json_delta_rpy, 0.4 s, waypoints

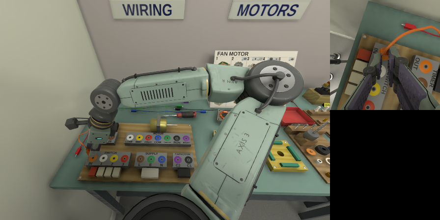R 472 261 84, -14 45 -88, 96 30 0, 10. Base. Camera 239 2 504, 73 2 -69, 2 -100 0

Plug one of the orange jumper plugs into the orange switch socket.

{"arm": {"position": {"x": -0.6, "y": 0.2, "z": -5.5}, "rotation": {"roll": -0.5, "pitch": -0.4, "yaw": 0.1}, "grip": 0.00}, "base": {"forward": 0.1, "left": 0.2, "turn_left": 0.0}}
